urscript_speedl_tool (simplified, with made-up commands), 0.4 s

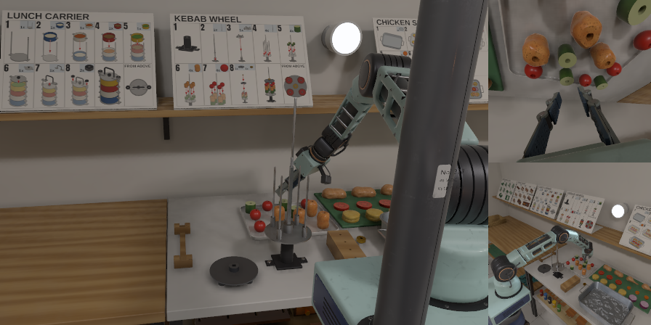R 150 518 1248, -45 79 43, -69 0 -72, 42. Base. Camera 603, 0 32 95, 100 -1 0

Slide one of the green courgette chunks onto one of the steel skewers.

speedl(in_tool([0.040, 0.002, 0.052, 0.00, 0.00, 0.00]), a=5)
rq_move(177)
set_base([0.000, 0.000, 0.000])
